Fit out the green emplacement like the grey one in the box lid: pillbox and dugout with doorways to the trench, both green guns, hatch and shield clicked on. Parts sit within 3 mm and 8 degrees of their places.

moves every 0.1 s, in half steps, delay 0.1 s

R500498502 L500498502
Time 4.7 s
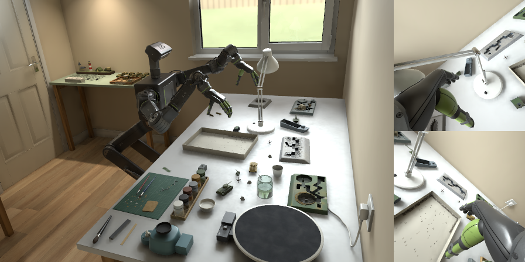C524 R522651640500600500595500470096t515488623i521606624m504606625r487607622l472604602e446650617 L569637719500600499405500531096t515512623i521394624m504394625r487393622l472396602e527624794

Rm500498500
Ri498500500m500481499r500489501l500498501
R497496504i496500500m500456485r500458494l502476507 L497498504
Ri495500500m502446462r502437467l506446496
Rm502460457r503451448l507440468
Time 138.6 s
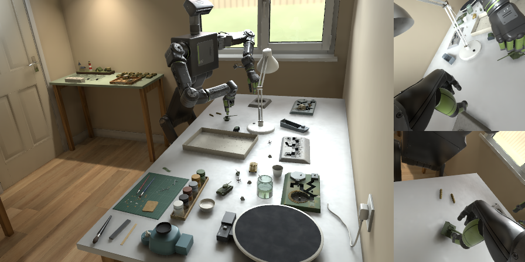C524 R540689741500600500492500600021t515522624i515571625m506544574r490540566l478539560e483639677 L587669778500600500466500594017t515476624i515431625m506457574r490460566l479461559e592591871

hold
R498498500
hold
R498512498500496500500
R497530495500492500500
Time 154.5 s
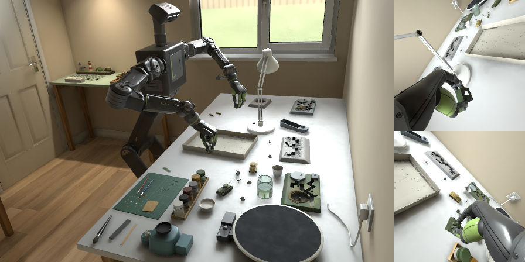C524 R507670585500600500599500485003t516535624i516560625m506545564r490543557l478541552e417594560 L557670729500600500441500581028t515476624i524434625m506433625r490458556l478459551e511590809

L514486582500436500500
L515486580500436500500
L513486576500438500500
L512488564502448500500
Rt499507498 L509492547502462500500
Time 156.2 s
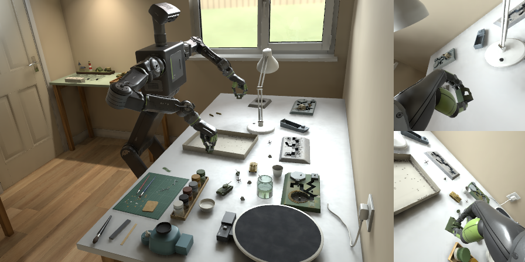C524 R507670585500600500599500485003t516535624i516560625m506545564r490543557l478541552e417594560 L563666758500600499401500515028t515476624i525434625m507433625r490458556l478458551e493589817

R536472452500512500500
R555484429498516500500
R565492417498518500500
R568496416500520500500t501508498i501492498
R566494415498520498500
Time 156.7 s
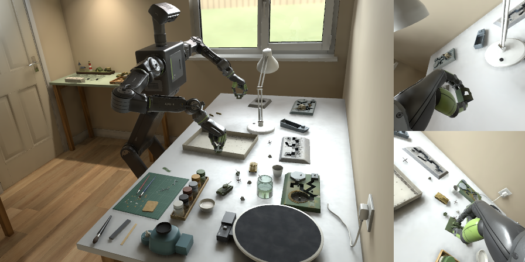C524 R516665573500600499597500475003t516535624i516560625m506545564r490543557l478541552e422600559 L563666758500600499401500515028t515476624i525434625m507433625r490458556l478458551e493589817

R566494415496520497500t501510497i501490497m500500499l501501499 Lt505465487r500499500
R566494415498522500500t501511496i501488496
R565494417498520500500t501513495i502487495r500501499
R563494419496520499500t501514495i502485494
R558496424496518499500t502516495i503484494
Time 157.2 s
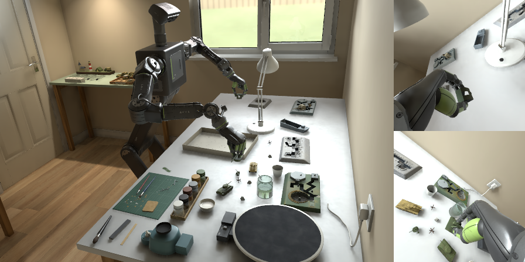C524 R535664549500600500590500457002t516536624i516559625m506545563r490543556l478542551e438613561 L563666757500600499401500515028t516476624i525434625m507433625r490457556l478458551e493589817

R544496441496514499500
R528496461496510499500
R512496482t501516494
R501496494t501511496i501489496
Rt500506498i500493498
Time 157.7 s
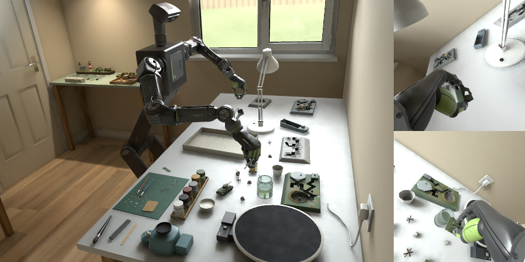C524 R548663533500600499584499446002t516536624i517559625m506545563r490543556l478542551e452617564 L563666757500600499401500515028t516476624i525434625m507433625r490457556l478458551e493589817

hold
Rt501507498
Rm500500501
B502497502
B506488509
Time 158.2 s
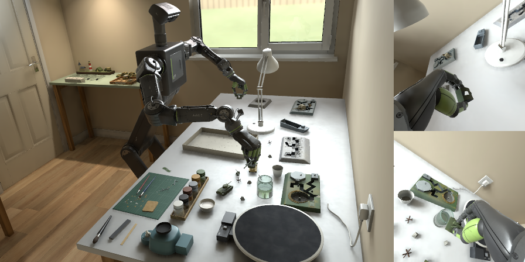C524 R548663533500600498584499446002t516535624i516560625m506545563r490543556l478542551e452617564 L563666757500600499401500515028t516476624i525434625m507433625r490457556l478458551e493589817

B513475520
B520464529
B526455535
B529450539
B529449540
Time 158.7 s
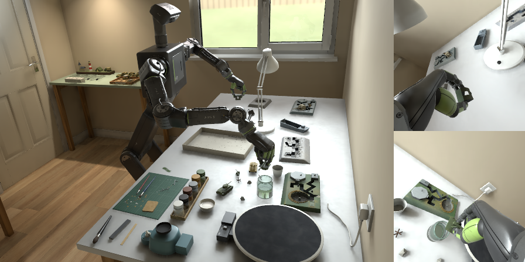C524 R563663526501600498588498453002t516535624i516560625m506545564r490543556l478542551e466617549 L560666751500600499400500507028t516476624i525434625m507433625r490457556l478458551e486589804

R501496504500500500500 B527452538
B524458534
B519468527
B512479518
B505491508
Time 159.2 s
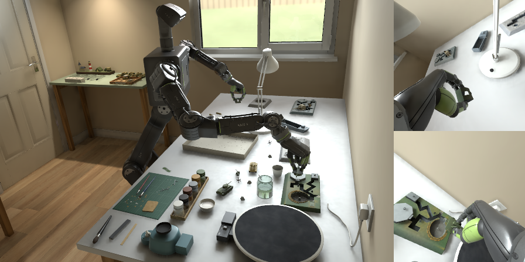C524 R592663515501600499594499465002t516535624i516560625m506545564r490543556l478542551e492617525 L558666737500600500400500493028t516476624i525434625m507433625r490457556l478458551e476589781

hold
hold
hold
hold
hold
